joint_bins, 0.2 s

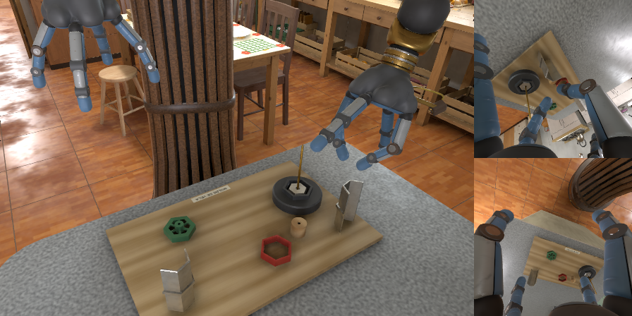R joints 47 99 -77 118 104 -97 -18, 577 -158 1240, 0 0 -100, 0 100 0, 195, tips 0 -110 179, 109 0 179, 0 109 179, -109 0 179. L joints 66 99 -100 102 -71 53 63, 729 329 1114, 25 -38 -89, 83 55 0, 20, tips 0 24 177, 144 0 159, 0 -16 177, -144 0 159. Torso joints 408. Camera 1278 39 1522, -81 9 -58, 11 99 0

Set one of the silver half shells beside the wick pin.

128 128 128 128 128 128 128 255 128 128 128 128 128 128 128 128 128 128 128 128 129 126 126 128 125 124 133 14 128 123 126 127 128 129 128 132 126 129 128 129 128
